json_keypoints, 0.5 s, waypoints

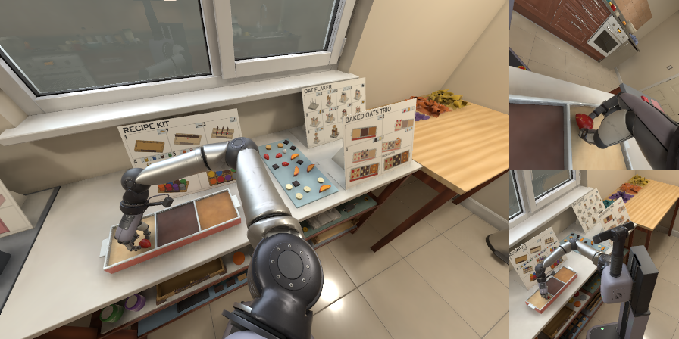R 477 -138 49, 0 0 -100, -1 100 0, 10, tips 13 23 104, 13 56 105, 6 37 54, -8 36 48. Base. Head -67 45. Camera 82 -77 573, 27 -65 -71, -92 -38 0
{"arm": {"points": [477.3, -137.2, 169.0, 477.1, -152.6, 49.1, 476.8, -122.4, 49.0], "thumb": [12.8, 23.4, 104.5], "index": [12.8, 55.6, 105.1], "middle": [5.6, 36.9, 54.3], "ring": [-8.4, 35.7, 48.1]}, "base": [0.0, 0.0, 0.000], "head": [-1.177, 0.788]}

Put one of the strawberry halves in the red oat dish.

{"arm": {"points": [477.0, -136.9, 169.2, 476.9, -153.0, 49.3, 476.6, -121.3, 49.2], "thumb": [12.8, 21.7, 104.6], "index": [12.9, 57.4, 105.3], "middle": [5.5, 37.0, 54.2]}}
